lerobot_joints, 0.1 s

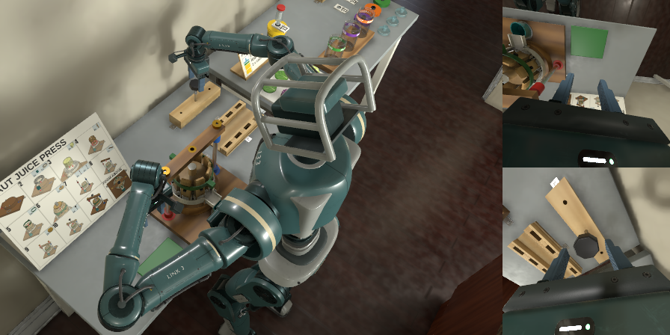R joints 88 28 -105 48 -81 78 -48, 615 -281 149, 0 -1 -100, 92 -38 0, 68. L joints 105 79 -90 139 -78 97 -126, 291 280 285, 1 0 -100, 12 99 0, 46. Torso joints 456. Base. Camera -175 659 1395, 26 -50 -82, -80 -59 11
{"right_j1.pos": 88.5, "right_j2.pos": 28.2, "right_j3.pos": -104.7, "right_j4.pos": 48.3, "right_j5.pos": -80.9, "right_j6.pos": 77.9, "right_j7.pos": -48.2, "right_grip.pos": 61, "left_j1.pos": 104.9, "left_j2.pos": 79.3, "left_j3.pos": -90.3, "left_j4.pos": 139.1, "left_j5.pos": -78.0, "left_j6.pos": 96.6, "left_j7.pos": -126.2, "left_grip.pos": 41, "t1.pos": 455.9, "forward.pos": 0.0, "left.pos": 0.0, "turn_left.pos": 0.0}

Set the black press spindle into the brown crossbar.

{"right_j1.pos": 86.5, "right_j2.pos": 27.3, "right_j3.pos": -104.8, "right_j4.pos": 46.7, "right_j5.pos": -81.2, "right_j6.pos": 76.2, "right_j7.pos": -48.9, "right_grip.pos": 31, "left_j1.pos": 104.9, "left_j2.pos": 79.3, "left_j3.pos": -90.3, "left_j4.pos": 139.1, "left_j5.pos": -77.9, "left_j6.pos": 96.6, "left_j7.pos": -126.2, "left_grip.pos": 41, "t1.pos": 456.0, "forward.pos": -0.1, "left.pos": 0.0, "turn_left.pos": 0.0}
